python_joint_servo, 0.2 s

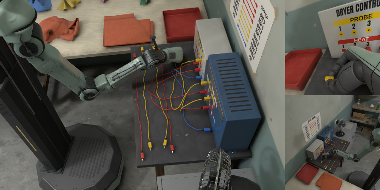R joints -27 16 96 25 -60 35, 600 419 26, -12 74 -67, 99 14 -2, 0, tips 20 41 148, 22 69 150, 8 53 77, -13 50 69. Torso joints 592. Base. Camera 713 -761 1222, -16 58 -80, 98 17 -7
arm.servo_j([-0.476, 0.281, 1.670, 0.437, -1.052, 0.609])
arm.gripper.move(0.000)
arm.move_thumb(0.020, 0.041, 0.148)
arm.move_index(0.022, 0.069, 0.150)
arm.move_middle(0.008, 0.053, 0.077)
arm.move_ring(-0.013, 0.050, 0.069)
torso.move(0.592)
base.move(0.000, 0.000, 0.000)

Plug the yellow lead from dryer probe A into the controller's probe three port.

arm.servo_j([-0.511, 0.262, 1.738, 0.287, -1.048, 0.785])
arm.move_thumb(0.021, 0.049, 0.146)
arm.move_index(0.023, 0.060, 0.147)
arm.move_middle(0.008, 0.053, 0.076)
arm.move_ring(-0.013, 0.051, 0.067)
